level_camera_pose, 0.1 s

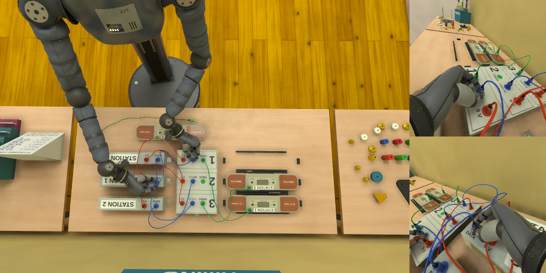R -226 1155 -33, 67 73 16, 33 -9 -94, 0, tips 17 39 124, 16 59 126, 7 45 63, -10 43 55, -22 42 51. L -56 1206 83, 3 65 -76, -100 6 1, 0, tips 19 -39 123, 17 -59 125, 6 -45 62, -10 -43 56, -22 -42 51. Base. Camera 1261, 0 99 15, 100 0 0
R444789242567573516533491406000t500500500i500500500m500500500r500500500l500500500 L486802271503565424400506501000t500500500i500500500m500500500r500500500l500500500 B500500500

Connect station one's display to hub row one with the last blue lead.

R444791242566573518533492406000t499503498i502492497m500499504r500498506l501499505 L485803270502566425400505501000t500501500
